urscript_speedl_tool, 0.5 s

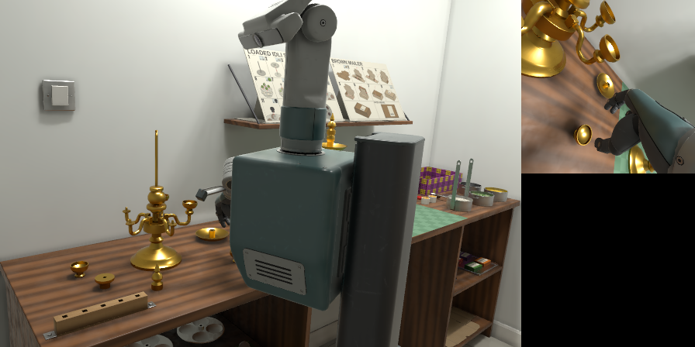R -69 425 1219, 25 95 17, -49 -3 87, 58, tips 15 10 124, 24 83 126, 6 83 125, -10 41 66, -21 39 59. Base. Camera 534, 1 21 98, 100 -5 0

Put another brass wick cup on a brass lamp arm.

speedl(in_tool([0.005, -0.021, 0.079, 0.07, 0.08, 0.14]), a=5)
rq_move(99)
set_thumb([0.000, 0.000, 0.000])
set_index([0.000, 0.000, 0.000])
set_middle([0.000, 0.000, 0.000])
set_ring([0.000, 0.000, 0.000])
set_little([0.000, 0.000, 0.000])
set_base([0.000, 0.000, 0.000])
